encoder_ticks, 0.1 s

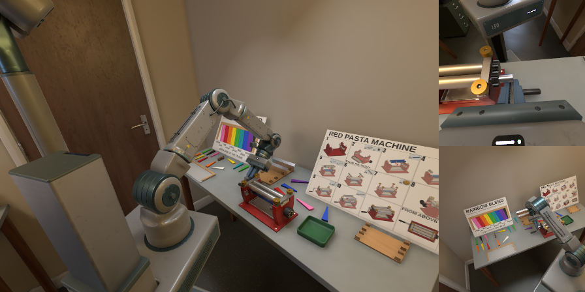R joints 10 55 -22 87 16 93 -9, 441 -156 858, -66 38 -64, 49 87 0, 7. Torso joints 491. Base. Camera -309 -415 1371, 82 42 -38, 40 -91 -13
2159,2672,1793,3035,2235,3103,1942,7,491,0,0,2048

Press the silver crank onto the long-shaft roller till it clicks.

2171,2712,1804,2992,2230,3174,1945,0,491,0,0,2048
